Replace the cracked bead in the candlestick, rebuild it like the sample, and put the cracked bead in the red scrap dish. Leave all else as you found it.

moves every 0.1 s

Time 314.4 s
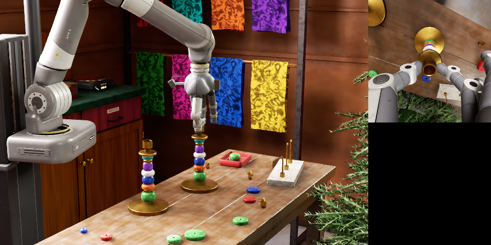C514 R513618722500600500530500595022t500476675i530599674m500521678r470601674e424505715

R501499500500548500500i500494503r500497501
R501500500500548500500
R500499500500548500500r500497501
R501499500500548500500
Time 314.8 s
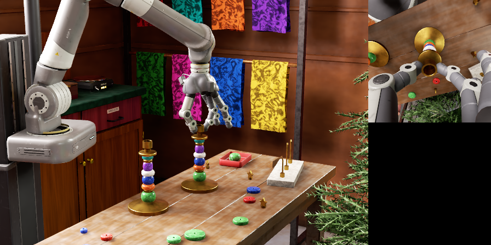C514 R513618722500600500587500550022t500476675i530595676m500521678r470597675e424505718

R501500500500548500500
R500499500500549500500
R500499499500548500500
R500500499500548500500
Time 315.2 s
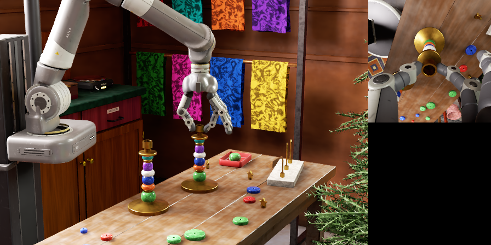C514 R513618722500600500599500487022t500476675i530595676m500521677r470596676e424505720

R500499500500548500500
R500499500500548500500
R500500499500548500500
R500500499500549500500
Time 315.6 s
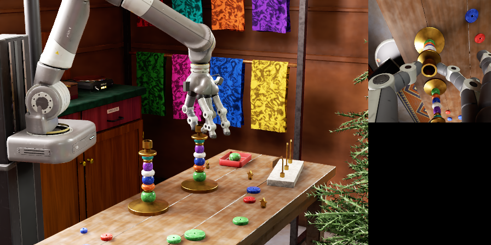C514 R513618722500600500556500417022t500476675i530595676m500521677r470596676e424505722

R500499499500549500500
R500499499500548500500
R500500500500548500500
R500500500500548500500
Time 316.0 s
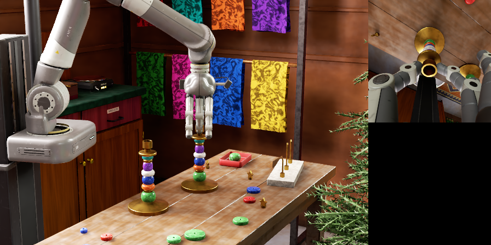C514 R513618722500600500485500401022t500476675i530595676m500521677r470596676e424505724

R500499500500548500500
R500499500500548500500
R500500500500548500500
R500500500500548500500
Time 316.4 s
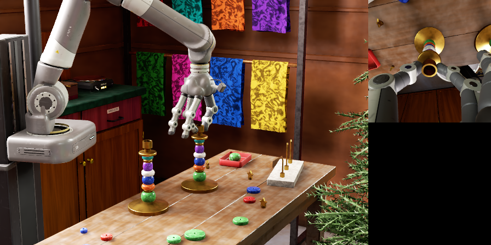C514 R513618722500600500422500437022t500476675i530595676m500521678r470596676e424505726

R500499500500549500500
R500499500500547500500
R500500500500541500500
R500500500500532500500e499500499
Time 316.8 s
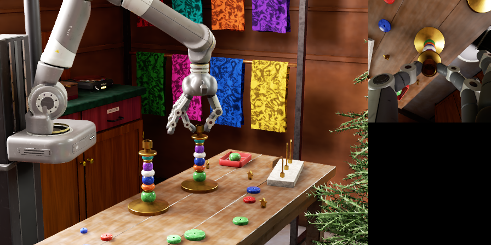C514 R513618722500600500400500499022t500476675i530595676m500521678r470596676e424505728

R500499500500517500500
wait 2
Rt500513496m500481493r500499501
Rt500506498m500491497r500499500
Rt500499500m500501500r500500499
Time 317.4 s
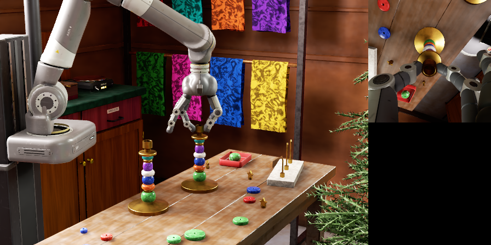C514 R513618722500600500400500508023t500475676i530595676m500522678r470595676e424505727

Rt500498500m500502500r500501500
Rt500497500m500502500r500501500
Rt500496500m500503500
hold
Rt500498500i500509496m500503500r500508496
Ri500517491r500517490
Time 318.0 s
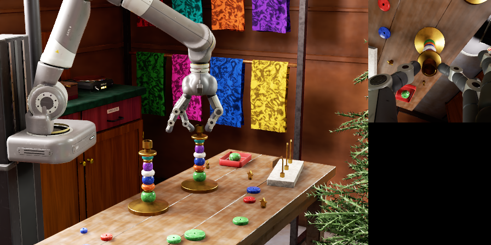C514 R513618722500600500400500508033t500470676i530600674m500527678r470600674e424505727

R499500500500490500500i500521487r500519489
R499500499500475500500i500518487r500516489
R500500499500463500500r500512491
R500500500500455500500i500508493r500505496
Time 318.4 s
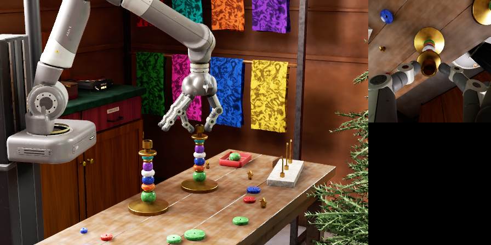C514 R512618722500600500406500465034t500470676i530620660m500528678r470619662e424505726

R500500500500452500500t500499500r500508493
R500500500500452500500r500504496
R501500499500452500500i500502499
R501500499500452500500
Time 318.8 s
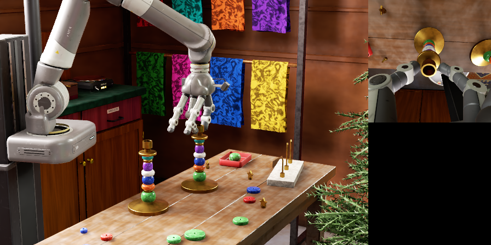C514 R513618722500600500455500411034t500470676i530625657m500528678r470624657e424505724

R500500500500452500500
R500500500500452500500
R500500500500452500500
R500500500500452500500
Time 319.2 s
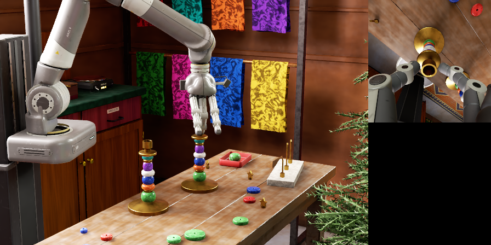C514 R513618722500600499527500404035t500470676i530625657m500528678r470624657e424505723

R500499500500452500500
R500499500500452500500
R501500500500452500500
R500500500500452500500
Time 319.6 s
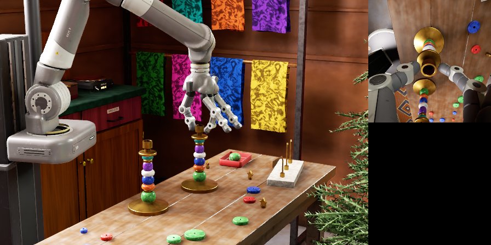C514 R513618722500600500585500448035t500470676i530625657m500528678r470624657e424505721

R500500500500452500500
R500500500500452500500
R500500500500452501500
R500500500500451501500
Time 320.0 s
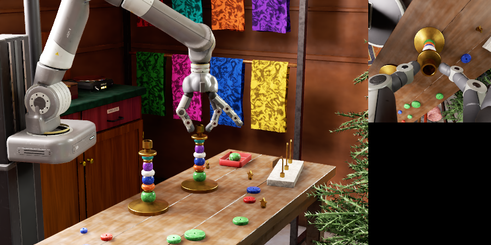C514 R513618722500600500598500520035t500470676i530625657m500528678r470624657e424505719

R500500500500452500500
R500500500500452500500
R499500501500452500500
R500500500500452500500
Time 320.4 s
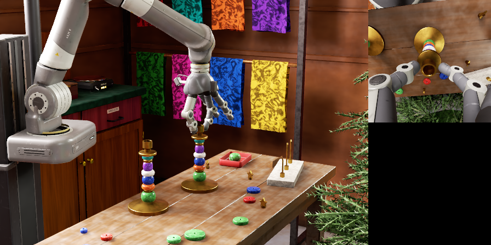C514 R513618723500600500559500581035t500470676i530625657m500528678r470624657e424505717

R500500500500452500500
R499500500500452500500
R499500500500452500500
R499500500500452500500
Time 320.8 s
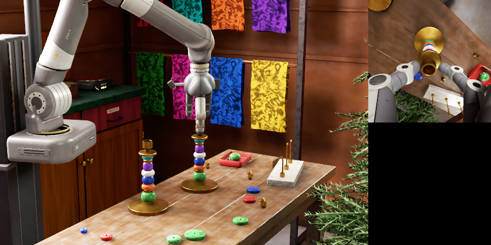C514 R513618723500600500497500600035t500470676i530625657m500528678r470624657e424505715

R500500499500452500500
R500500500500451500500
R500500500500452500500
R500500499500457500500
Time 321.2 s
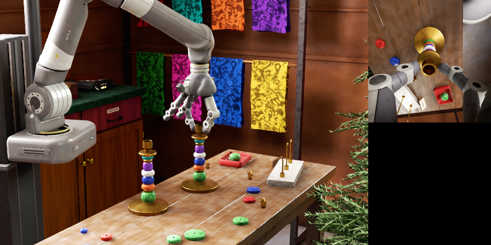C514 R513618722500600500424500566035t500470676i530625657m500528678r470624657e424506712

R500500499500467500500
R500500500500483500500
hold
hold
Rt500505500m500495500
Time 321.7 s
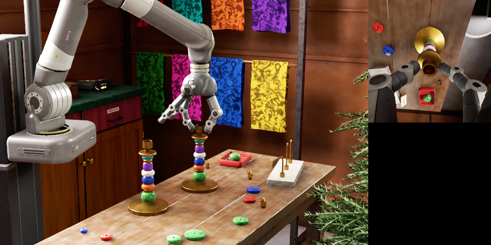C514 R513618722500600500412500547035t500470676i530625657m500528678r470624657e424506711

hold
Rt500505500m500495500
Rt500505500m500495500
Rt500501499m500498499
Rt500506498i500497503m500490496r500496503
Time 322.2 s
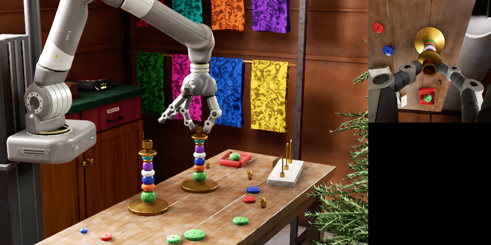C514 R513618722500600500412500547026t500474676i530625657m500523678r470624657e424506711

Rt500511496i500493506m500482493r500493506
Rt500514495i500493506m500478492r500492506
R500499500500504500500i500492506m500479492r500492506
R500499500500518500500t500514495i500492506r500492506
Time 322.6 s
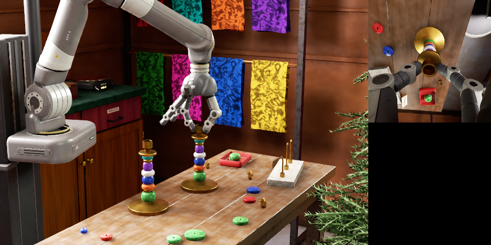C514 R513618722500600500412500548023t500475675i530618663m500521677r470617663e424506711

R500499500500532500500i500492506r500492505
R500499500500542500500i500492505r500492505
R500499500500548500500i500492505r500492505
R500499500500550500500i500493504r500492505
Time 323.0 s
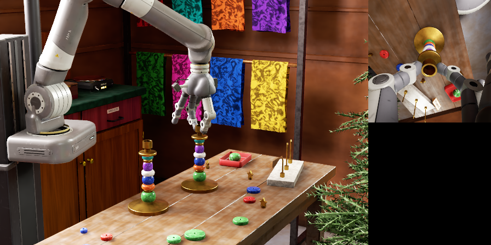C514 R513618722500600500457500590023t500475675i530607670m500521677r470606670e424506713

R500499500500551500500i500493504r500492504
R500499500500551500500r500491504
R500499500500550500500i500496502
R500499500500549500500
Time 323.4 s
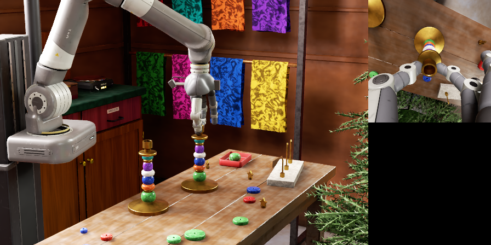C514 R513618722500600500533500594022t500475675i530600674m500521677r470596675e424505716

R500499500500549500500i500497501
R500499500500549500500
R500499500500548500500i500497501
R500499500500548500500
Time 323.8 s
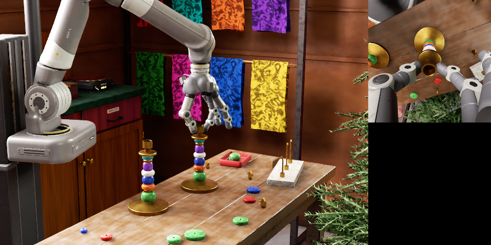C514 R513618722500600500588500547022t500475675i530597675m500521677r470595676e424505718

R500499500500548500500
R500499500500548500500
R500499500500548500500
R500499500500548500500
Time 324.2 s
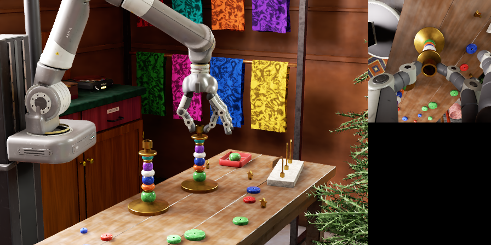C514 R513618722500600500597500474022t500475675i530596676m500521677r470595676e425505720

R500499500500548500500
R500499500500548500500
R500499500500548500500
R500499500500548500500
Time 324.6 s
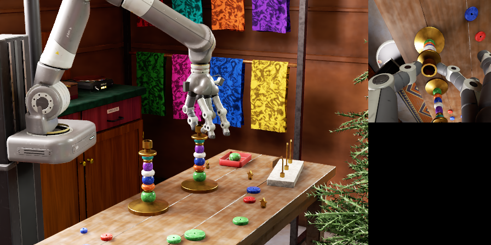C514 R513618722500600500561500421022t500475675i530596676m500521677r470595676e425505722

R500499500500549499500
R500499500500548499500
R500499500500548500500
R500499499500548500500
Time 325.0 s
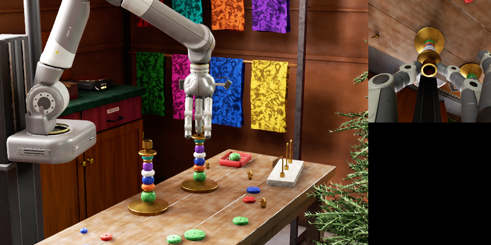C514 R513618722500600500492500400022t500475675i530596676m500521677r470595676e424505724

R500499500500548500500
R500499500500548500500
R500499500500549500500
R500499500500549500500
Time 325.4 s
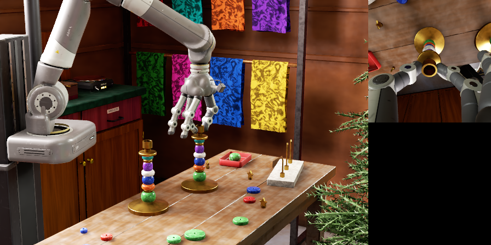C514 R513618722500600500420500440022t500475675i530596676m500521677r470595676e424505726

R500499500500548500500
R500499500500543500500e499499500
R500499500500535500500
R500499499500521500500
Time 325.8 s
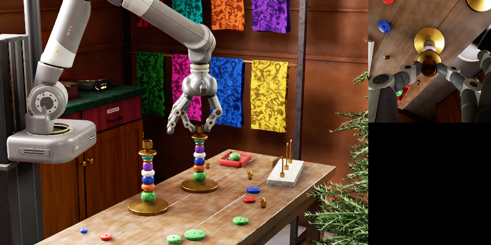C514 R513618722500600500400500501022t500475675i530596676m500521677r470595676e425505727

hold
R500499499500501500500
hold
Rt500511496i500499500m500483494
Rt500504499m500493498
Rt500499500i500501500m500501500
Rt500498500i500501500m500502500
Rt500497500m500503500
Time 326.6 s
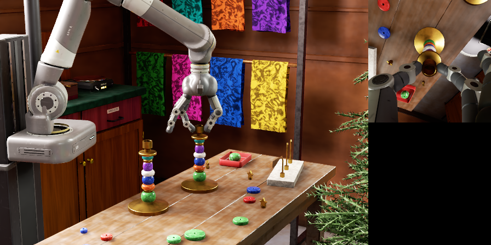C514 R513618722500600500400500507027t500473676i530596676m500524678r470595676e425505727

Rt500497500
Ri500502499m500503500r500502499
Ri500513493r500513494
R499500501500498500500t500499500i500517490m500502500r500517491
R499500500500487500500t500499500i500516490r500519488
